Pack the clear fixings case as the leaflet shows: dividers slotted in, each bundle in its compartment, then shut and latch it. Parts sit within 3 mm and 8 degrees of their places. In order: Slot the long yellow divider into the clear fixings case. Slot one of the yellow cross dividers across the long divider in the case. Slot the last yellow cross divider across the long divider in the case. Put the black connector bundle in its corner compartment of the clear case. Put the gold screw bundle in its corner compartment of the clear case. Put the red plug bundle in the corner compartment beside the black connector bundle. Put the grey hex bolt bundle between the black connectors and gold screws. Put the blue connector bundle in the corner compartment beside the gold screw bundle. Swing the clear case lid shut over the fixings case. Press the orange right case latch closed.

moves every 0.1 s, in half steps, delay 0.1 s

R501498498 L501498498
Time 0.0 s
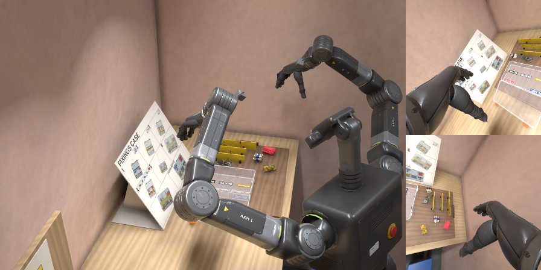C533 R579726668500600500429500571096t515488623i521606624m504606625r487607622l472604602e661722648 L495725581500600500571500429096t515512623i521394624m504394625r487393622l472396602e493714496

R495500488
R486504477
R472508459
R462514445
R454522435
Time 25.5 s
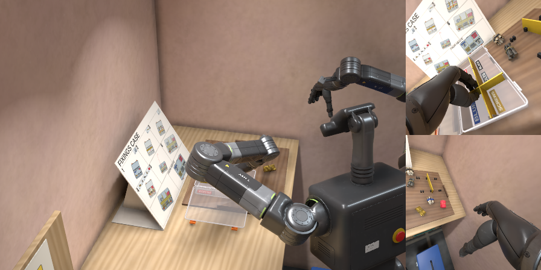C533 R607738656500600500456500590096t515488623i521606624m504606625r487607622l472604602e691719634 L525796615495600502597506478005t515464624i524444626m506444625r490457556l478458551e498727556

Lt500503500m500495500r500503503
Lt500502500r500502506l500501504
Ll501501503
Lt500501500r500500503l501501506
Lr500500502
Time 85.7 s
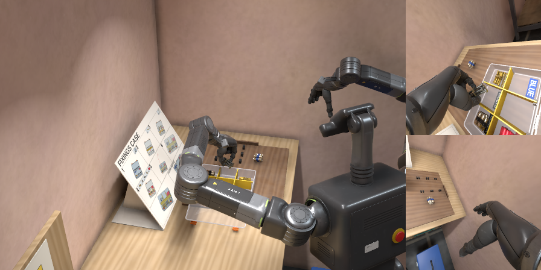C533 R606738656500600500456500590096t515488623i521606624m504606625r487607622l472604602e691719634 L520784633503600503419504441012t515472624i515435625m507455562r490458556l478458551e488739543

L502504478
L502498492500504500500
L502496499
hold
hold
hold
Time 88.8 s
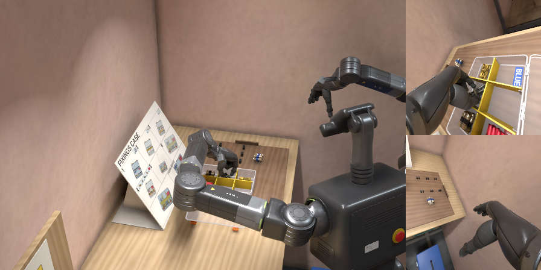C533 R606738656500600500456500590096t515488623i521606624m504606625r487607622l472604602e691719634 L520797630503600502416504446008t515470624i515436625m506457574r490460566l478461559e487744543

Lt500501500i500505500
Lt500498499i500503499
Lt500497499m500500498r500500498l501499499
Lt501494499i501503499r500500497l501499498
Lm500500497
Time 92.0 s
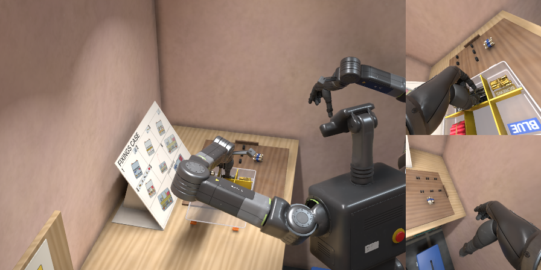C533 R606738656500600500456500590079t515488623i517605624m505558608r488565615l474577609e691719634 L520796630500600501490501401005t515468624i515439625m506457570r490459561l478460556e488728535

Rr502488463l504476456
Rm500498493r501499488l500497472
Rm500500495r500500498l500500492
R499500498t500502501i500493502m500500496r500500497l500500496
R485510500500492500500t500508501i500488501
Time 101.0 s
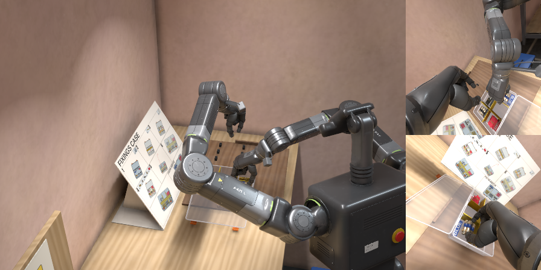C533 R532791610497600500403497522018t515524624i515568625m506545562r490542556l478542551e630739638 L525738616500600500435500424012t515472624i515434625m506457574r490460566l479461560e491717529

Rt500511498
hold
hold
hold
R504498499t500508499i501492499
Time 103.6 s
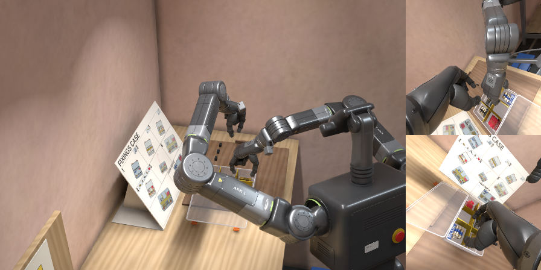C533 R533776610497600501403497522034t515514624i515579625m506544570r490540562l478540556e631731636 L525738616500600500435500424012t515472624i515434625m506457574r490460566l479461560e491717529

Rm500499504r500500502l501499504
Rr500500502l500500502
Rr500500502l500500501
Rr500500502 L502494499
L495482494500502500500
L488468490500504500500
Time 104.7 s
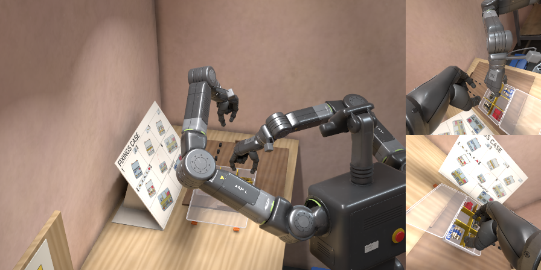C533 R532775610497600501403497522033t515514624i515579625m506543574r490540566l479539560e631730636 L515721611500600500429500430012t515472624i515434625m506457574r490460566l479461560e494712531

R502496499 L468440480500510500500
L475454485499508502500
L484468489
L493482494499502502500
hold
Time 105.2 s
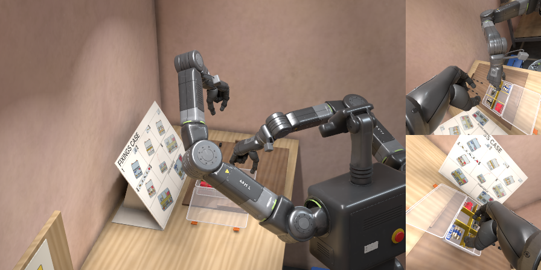C533 R532775610497600501403497522033t515514624i515579625m506543574r490540566l479539560e631730636 L509710608500600500425500434012t515472624i515434625m506457574r490460566l479461560e497708534

hold
hold
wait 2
L506498500
hold
hold
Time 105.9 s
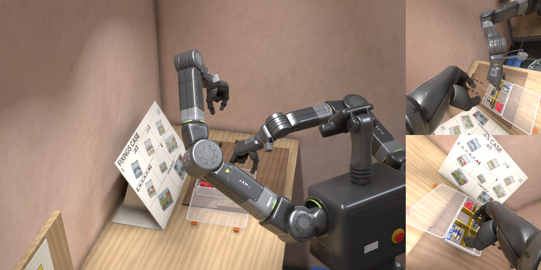C533 R532775610497600501403497522033t515514624i515579625m506543574r490540566l479539560e631730636 L509710608500600500425500434012t515472624i515434625m506457574r490460566l479461560e497708534

hold
R502498499
R502498494498500501500e499494498
R501498488493502502500e499494498
R499498481489504503500e497496497
R499498475482506503500e498502499
R497496466478508504500e498502499
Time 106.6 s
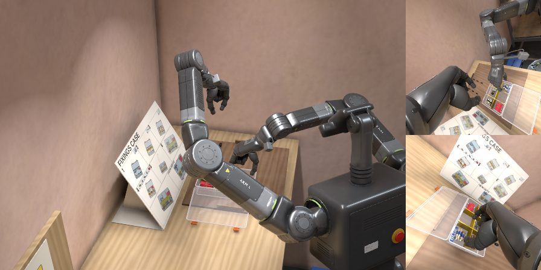C533 R532775605494599491403497526033t515514624i515579625m506543574r490540566l479539560e631729636 L509710608500600500425500434012t515472624i515434625m506457574r490460566l479461560e497708534

R497496460474510505500e500500500
R497494453467512505500e500500500
R499492448461516505500e498500499
R498490443455518504500e500500500
R497486439449520502500e497496497
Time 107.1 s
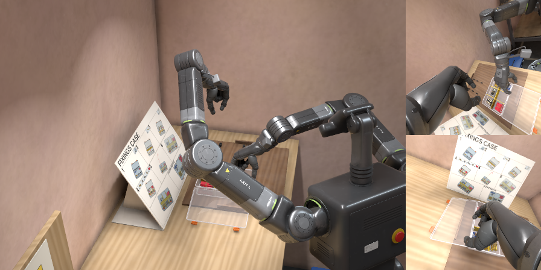C533 R530773591487590459408504539033t515514624i515579625m506543574r490540566l479539560e631729636 L509710608500600500425500434012t515472624i515434625m506457574r490460566l479461560e497708534

R498482435446520499500e497496497
R499480431440522497500e497496497
R499474433437526494500e497496497
R501470434432528491500e497496497
R502468436429530488500e498500499
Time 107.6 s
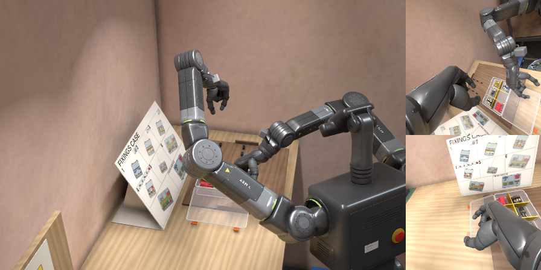C533 R528766572476556421419534548033t515514624i515579625m506543574r490540566l479539560e630727635 L509711608500600500425500434012t515472624i515434625m506457574r490460566l479461560e497708534

R503462440423532484500e500500500
R501460446419532478500e495498496
R501458452418532474500e495498496
R499462460415534469500e498500499
R499460468412534466500e495498496
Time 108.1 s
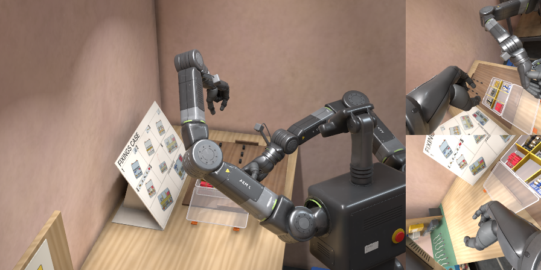C533 R527754559457503410442576530033t515514624i515579625m506543574r490540566l479539560e630725634 L509710608500600500425500434012t515472624i515434625m506457574r490460566l479461560e497708534

R499464475411534464500e498500499
R496470484408534459500
R496470493407534456500
R496480499407532454500
R496488505405532454500
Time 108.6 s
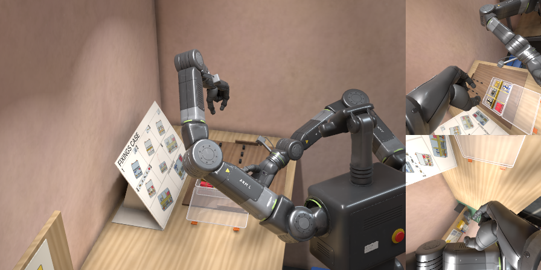C533 R524745557425461446476591467033t515514624i515579625m506543574r490540566l479539560e629723633 L509710608500600500425500434012t515472624i515434625m506457574r490460566l479461560e497708534

R497496512405532454500e494504498
R499502516405532454500e497496497
R501506519405532456500e495492494
R502514521407530456500e497496497
R503518524406530458500e497496497
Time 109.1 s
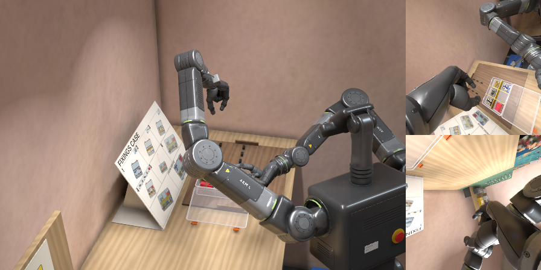C533 R522748565402481508486534407033t515514624i515579625m506543574r490540566l479539560e629722632 L509710608500600500425500434012t515472624i515434625m506457574r490460566l479461560e497708534

R507524525407532461500e497498497 Le500498500
R509526526411532464500e497498497 Le501500502
R511530526414532467500e497494495
R513528527417532472500e496492493
R516528525422534475500e499494498
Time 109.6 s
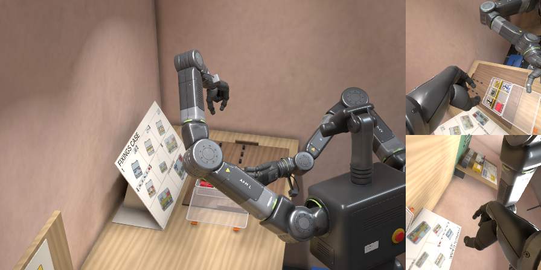C533 R524758573410528533459466415033t515514624i515579625m506543574r490540566l479539560e628720631 L509711608500600500425500434012t515472624i515434625m506457574r490460566l479461560e498708534

R518528524425534478500e497498497
R520528525428534481500e499494498
R520528525434534485500e499492498
R520524525441532489500e497494495
R520524525445532490500e497494495
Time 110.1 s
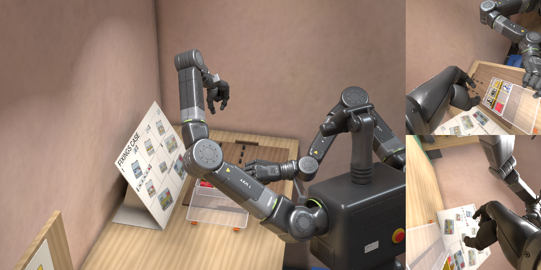C533 R530767580426561529433435464033t515514624i515579625m506543574r490540566l479539560e628719630 L509711608500600500425500434012t515472624i515434625m506457574r490460566l479461560e498708534

R520522525450532494500e495494494
R521518523456530495500e495496494
R521518521461526497500e499496498
R519512520467524499500e501494498
R518512516471522500500e497498497
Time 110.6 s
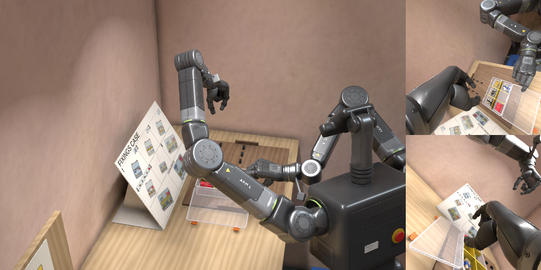C533 R535772586434572521427432507033t515514624i515579625m506543574r490540566l479539560e628718630 L509710608500600500425500434012t515472624i515434625m506457574r490460566l479461560e498707534

R514510515475520499500e497498497
R513508512482516499500e497494495
R512506510485512500500e499498498
R508502507489510501500e498500499
R507500504494506500500e499498498
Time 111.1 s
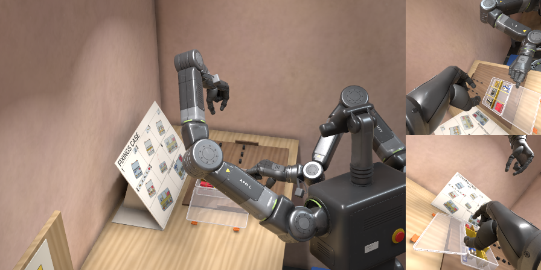C533 R537774588437575518429434525033t515514624i515579625m506543574r490540566l479539560e628718629 L509710608500600500425500434012t515472624i515434625m506457574r490460566l479461560e498707534

hold
hold
hold
R502516499
R501534498
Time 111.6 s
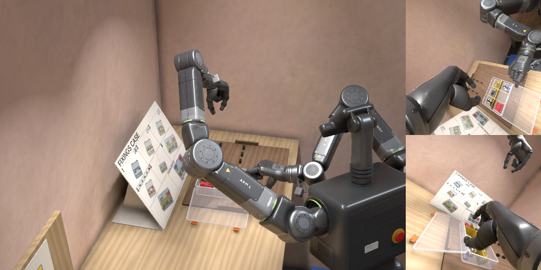C533 R537777588437576518429435526033t515514624i515579625m506543574r490540566l479539560e627718629 L509710608500600500425500434012t515472624i515434625m506457574r490460566l479461560e498708534

R500550500e476540505
R499556502e480558513
R500560500e484578520
R498554499499500502500e490584520
R494548500e495578517
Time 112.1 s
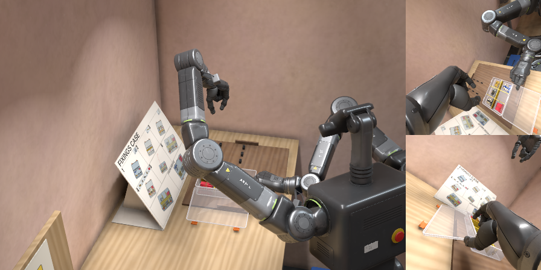C533 R537791589437575518429435526033t515514624i515579625m506543574r490540566l479539560e622735633 L509710608500600500425500434012t515472624i515434625m506457574r490460566l479461560e498708534

R486528504e497550510
R480512505e495530503
R479502500498500499500e496526501
R486490490491504502500e498536501
R495480480484510504500e496548501
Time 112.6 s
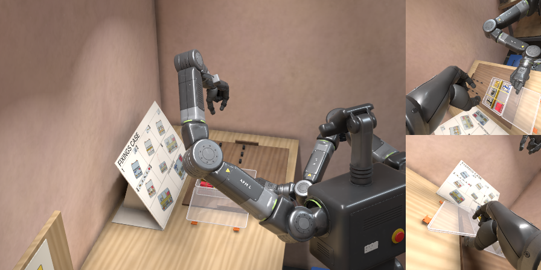C533 R531794588437576516430435530033t514513624i515579625m506543574r490540566l479539560e622745634 L509710608500600500425500434012t515472624i515434625m506457574r490460566l479461560e498707534

R498468472478514504500t500501501e490554497 L504498499
R496460470474516505500e484554491
R495450474472520504500t501502500e479552486
R498444479470522502500e476546483
R501440490471522498500t501502500
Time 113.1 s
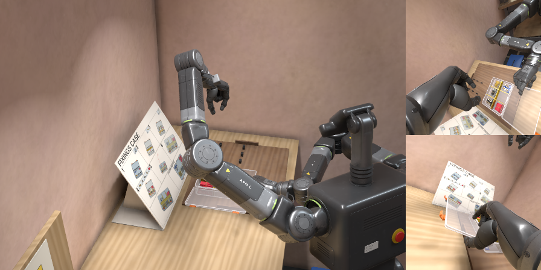C533 R530784582437577509438443554033t515514624i515579625m506543574r490540566l479539560e617759632 L509710608500600500425500434012t515472624i515434625m506457574r490460566l479461560e498708534

R504440501471520494500t501502500e486484490
R506436514469520491500e495442496
R508436523472520490500e507424506
R511440543473520486500e523418513
R512440558473518484500e539414516
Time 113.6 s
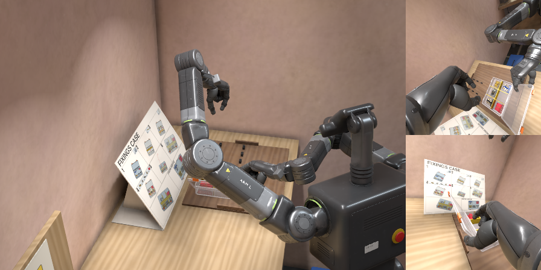C533 R532769587445583498446466577031t515515624i515579625m506543574r490540566l479539560e618745632 L509711608500600500425500434012t515472624i515434625m506457574r490460566l479461560e498708534

R516448567476514483500t501500500e551428519
R517458572480512484500t500499500e548462520
R517474572482508484500e544490521
R517486572482506482500
R520496568486506477500
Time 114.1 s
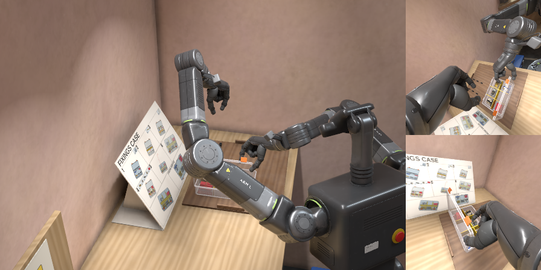C533 R536760605457589486451490587032t516515624i515579625m506543574r490540566l479539560e630736637 L509710608500600500425500434012t515472624i515434625m506457574r490460566l479461560e498708534

R521506562487508473500
R521510556486508469500
R523516550487508465500
R520528547490508464500
R513540548489508466500
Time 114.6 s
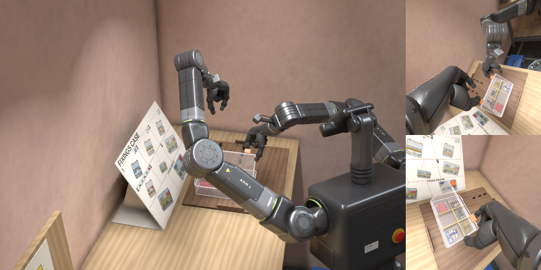C533 R542766621486596476459516590032t516515624i515579625m506543574r490540566l479539560e631736638 L509710608500600500425500434012t515472624i515434625m506457574r490460566l479461560e498708534

R508552550489508468500
R507558548490506470500
R505560539493504475500
R504560530495504482500
R503556524498504487500e485520496
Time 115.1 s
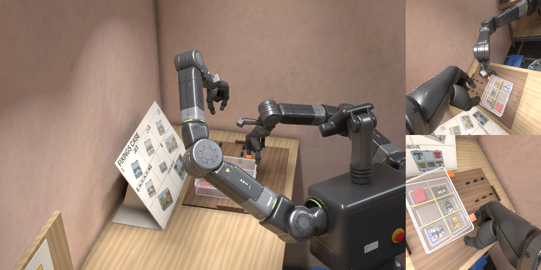C533 R544780630506595469469532590032t516515624i515579625m506543574r490540566l479539560e626741636 L509710608500600500425500434012t515472624i515434625m506457574r490460566l479461560e498708534

R503550524497502489500e488518497
R502524523
R502502521
R502478513
R504468501
